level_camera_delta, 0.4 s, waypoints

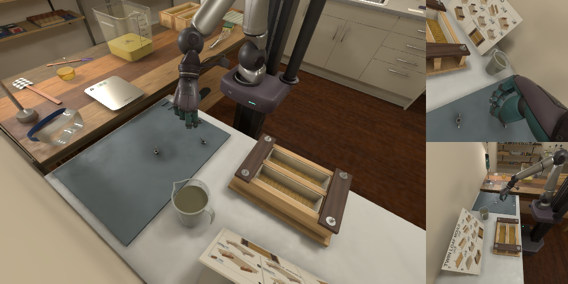R -41 468 485, -1 100 0, -4 0 -100, 7, tips 15 34 125, 24 56 126, 6 56 125, -10 42 56, -22 42 51. Base. Camera 625, 4 76 65, 100 -5 0

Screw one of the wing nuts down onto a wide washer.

R620500460500470499493t502516495i497490496m500494497r500501499l500500500 B499500500
